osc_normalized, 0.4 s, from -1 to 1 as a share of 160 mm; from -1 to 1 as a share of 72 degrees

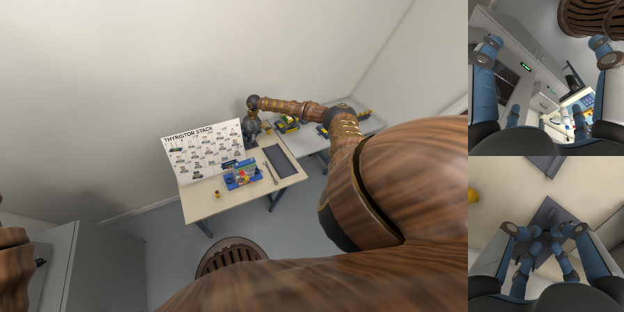R 729 -399 41, -1 0 -100, 19 98 0, 33, tips 0 -26 179, 26 0 179, 0 26 179, -26 0 179. L 128 526 514, 0 0 -100, 0 -100 0, 195, tips 0 110 179, 110 0 179, 0 -110 179, -110 0 179. Base. Head -22 55. Camera 103 -28 849, 53 -22 -82, -38 -93 0

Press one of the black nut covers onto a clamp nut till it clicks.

[-0.001, 0.003, -0.088, 0.000, 0.000, 0.000, 0.66, 0.000, 0.000, 0.000, 0.000, 0.000, 0.000, 0.000, 0.000, 0.000, 0.000, 0.000, 0.000, 0.000, 0.000, 0.000, 0.000, 0.000, 0.000, -1.00, 0.000, 0.000, 0.000, 0.000, 0.000, 0.000, 0.000, 0.000, 0.000, 0.000, 0.000, 0.000, 0.000, 0.000, 0.000, 0.000, 0.000]
